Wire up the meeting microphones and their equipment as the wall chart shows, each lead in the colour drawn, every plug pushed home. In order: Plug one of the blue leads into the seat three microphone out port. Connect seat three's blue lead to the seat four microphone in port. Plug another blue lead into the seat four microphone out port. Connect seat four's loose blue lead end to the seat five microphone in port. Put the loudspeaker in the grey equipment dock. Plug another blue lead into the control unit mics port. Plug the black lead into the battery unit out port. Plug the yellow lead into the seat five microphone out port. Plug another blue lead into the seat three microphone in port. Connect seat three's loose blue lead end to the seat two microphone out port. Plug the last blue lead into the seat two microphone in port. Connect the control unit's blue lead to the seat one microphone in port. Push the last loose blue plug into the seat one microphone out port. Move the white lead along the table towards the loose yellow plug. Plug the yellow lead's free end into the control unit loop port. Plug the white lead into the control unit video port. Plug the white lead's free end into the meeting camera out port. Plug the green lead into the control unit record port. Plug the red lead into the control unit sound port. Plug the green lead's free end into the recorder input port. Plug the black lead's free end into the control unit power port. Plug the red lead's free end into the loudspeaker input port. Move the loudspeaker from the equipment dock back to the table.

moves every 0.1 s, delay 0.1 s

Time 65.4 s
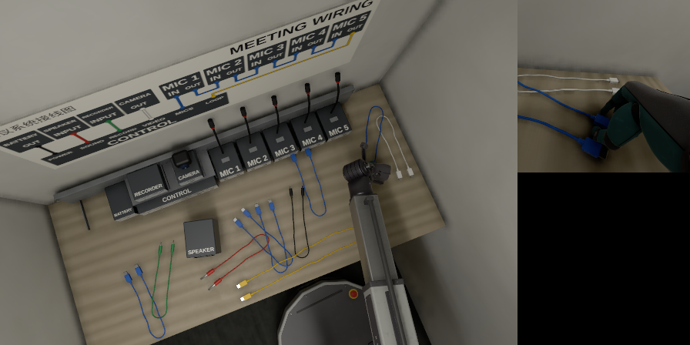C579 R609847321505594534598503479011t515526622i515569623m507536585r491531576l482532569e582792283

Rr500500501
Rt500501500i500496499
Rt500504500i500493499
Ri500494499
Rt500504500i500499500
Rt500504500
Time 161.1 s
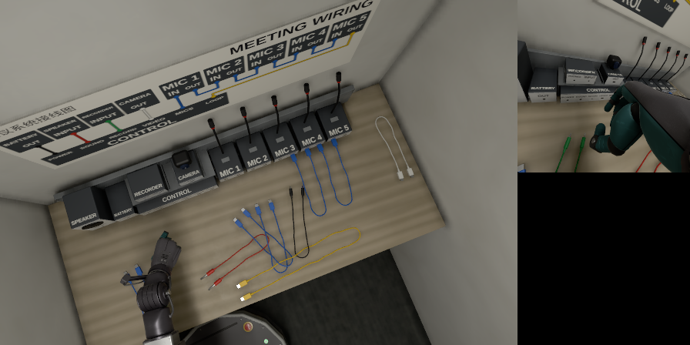C579 R425806245473596506522500597010t518527604i518567605m506537587r491532578l482532570e444756191

R533502503501489500500
R531502502500490500500
R530505499500490500500
R529508495500490501500
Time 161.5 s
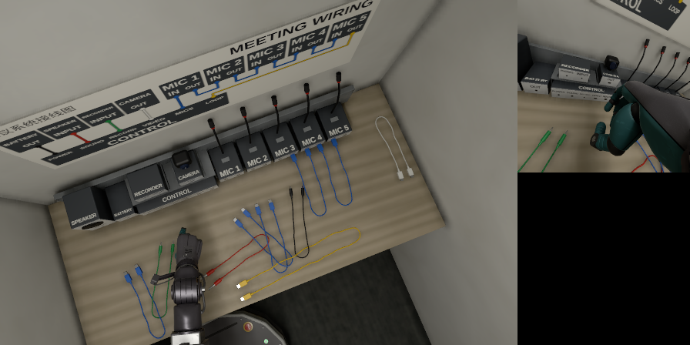C579 R437806246471596503509500600009t518528604i518567605m506536587r491532578l481532570e455757192

R528510493500490501500
R528511492500490500500
R528521485500487500500
R529532477500483501500
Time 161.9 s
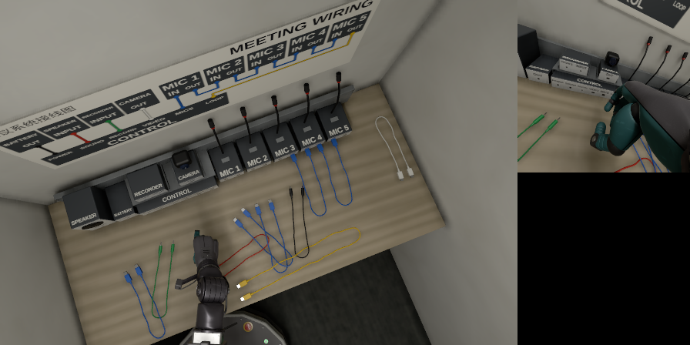C579 R450811243470595498492499600009t518528604i518567605m506536587r491532578l481532570e472762191

R524539471499481501500
R519540467499480501500
R513540464499480501500
R511540463499480501500
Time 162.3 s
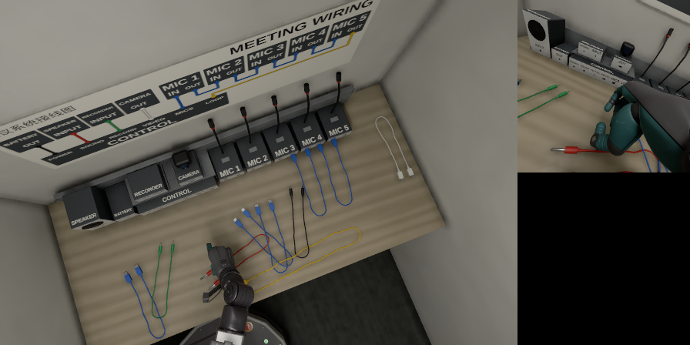C579 R459825231470595491469499595009t518528604i518567605m506536587r491532578l481532570e482772187

R510536471499482501500
R509531481499484500500
R508524492499488500500
R506516498499492500500
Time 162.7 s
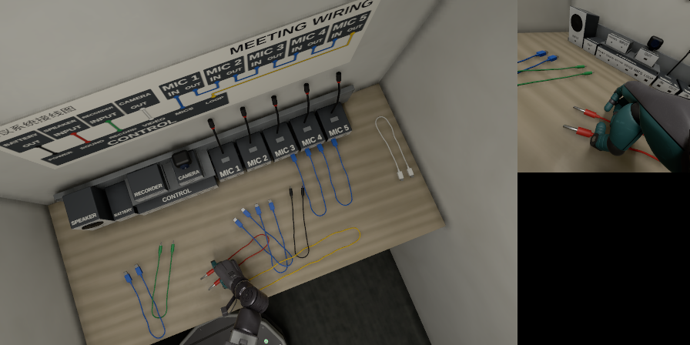C579 R464840218471594483446498584009t518528604i518567605m506536587r491532578l481532570e490784184

R504509501499496500500
R501503501499498499500
hold
hold
